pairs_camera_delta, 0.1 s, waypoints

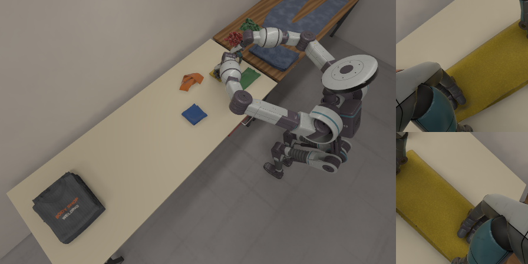R 341 -624 1781, 27 57 78, -82 -30 49, 38, tips 21 29 153, 30 87 154, 6 87 154. L 205 -461 1705, 23 62 75, 70 43 -57, 41, tips 21 -29 153, 29 -91 154, 6 -91 155. Base. Camera 2178, 2 -43 -90

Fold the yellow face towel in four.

R: position x=+0 y=-11 z=-22 rotation rx=+0.2 ry=-0.1 rz=+0.1 grip=+1 thumb thumb_x=+0 thumb_y=+0 thumb_z=+0 index index_x=+0 index_y=+0 index_z=+0 middle middle_x=+0 middle_y=-1 middle_z=+0 | L: position x=+0 y=-11 z=-21 rotation rx=+0.4 ry=-0.1 rz=+0.1 grip=-2 thumb thumb_x=+0 thumb_y=+0 thumb_z=+0 index index_x=+0 index_y=+3 index_z=+0 middle middle_x=+0 middle_y=+3 middle_z=+0 | base forward=-1 left=+0 turn_left=+0.0
